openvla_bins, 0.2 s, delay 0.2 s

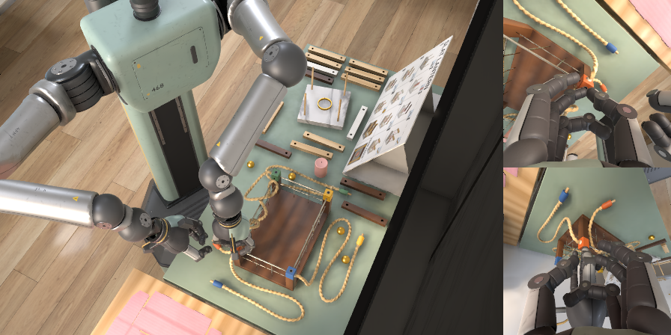R -121 188 1370, 59 26 76, -31 -79 52, 23, tips 0 -21 145, 23 24 147, 0 19 146, -23 -21 97. L -46 200 1417, 5 53 85, -100 8 1, 0, tips 0 7 143, 23 -20 147, 0 -7 145, -23 22 98. Base. Camera 1442, -6 -52 -85

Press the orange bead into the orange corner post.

128 128 128 128 128 128 46 128 128 128 128 128 128 128 128 128 128 128 128 128 127 126 128 128 128 12 128 131 130 128 128 128 128 128 128 128 128 128 128 128 128
